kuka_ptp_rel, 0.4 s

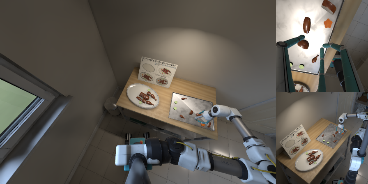R joints 56 116 -77 104 -80 68 22, 252 -606 85, 0 0 -100, -82 57 0, 50, tips 0 -76 200, 8 5 200, -8 4 200. Torso joints 379. Base. Camera 59 -15 1036, 49 -1 -87, -4 -100 -1

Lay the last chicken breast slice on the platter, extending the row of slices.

PTP_REL {A1 2.04, A2 2.07, A3 -6.56, A4 -11.14, A5 4.88, A6 -1.41, A7 -15.28}
GRIP(49.0)
